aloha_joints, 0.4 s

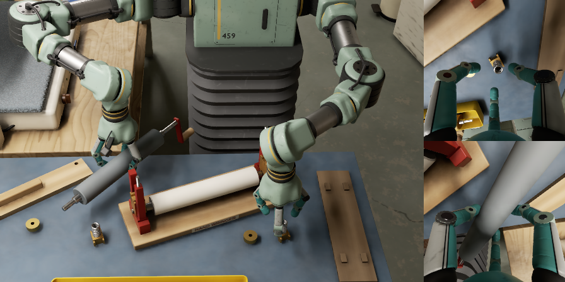R joints 104 61 -109 118 -117 98 -24, 424 -319 85, 0 0 -100, -65 -76 1, 59, tips 0 -36 147, 32 21 146, -31 22 146. L joints 88 8 -88 60 -133 116 123, 603 54 75, -3 7 -100, -35 93 7, 58, tips 0 37 147, 32 -18 146, -32 -19 146. Torso joints 401. Base. Camera 1491 -125 1148, -73 2 -68, 2 100 1
[1.533, 0.144, -1.529, 1.040, -2.321, 2.023, 2.149, 0.41, 0.000, 0.037, 0.147, 0.032, -0.018, 0.146, -0.032, -0.019, 0.146, 1.823, 1.071, -1.904, 2.057, -2.043, 1.706, -0.415, 0.41, 0.000, -0.036, 0.147, 0.032, 0.021, 0.146, -0.031, 0.022, 0.146, 0.401, 0.000, 0.000, 0.000]

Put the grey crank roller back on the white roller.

[1.532, 0.144, -1.529, 1.042, -2.321, 2.023, 2.151, 0.40, 0.000, 0.037, 0.147, 0.032, -0.018, 0.146, -0.032, -0.019, 0.146, 1.974, 0.908, -1.797, 1.980, -1.927, 1.902, -0.298, 0.29, 0.000, -0.014, 0.140, 0.020, 0.010, 0.141, -0.018, 0.007, 0.141, 0.401, 0.000, 0.000, -0.001]
